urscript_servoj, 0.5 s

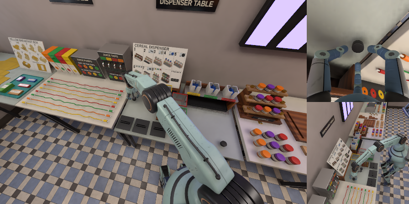R joints -28 68 41 -8 56 -41, 629 338 21, 15 3 -99, 29 95 7, 56, tips 0 -36 147, 31 18 146, -31 18 147. Torso joints 280. Base. Camera 45 205 721, 58 -4 -81, -7 -100 0
servoj([-0.4932, 1.1923, 0.7126, -0.1321, 0.9773, -0.7201])
rq_move(155)
set_thumb([0.000, -0.036, 0.147])
set_index([0.031, 0.018, 0.146])
set_middle([-0.031, 0.018, 0.147])
set_torso([0.280])
set_base([0.000, 0.000, 0.0000])

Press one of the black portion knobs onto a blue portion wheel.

servoj([-0.4868, 1.2527, 0.6885, -0.1259, 0.9374, -0.7160])
rq_move(154)
set_base([0.000, 0.000, 0.0001])
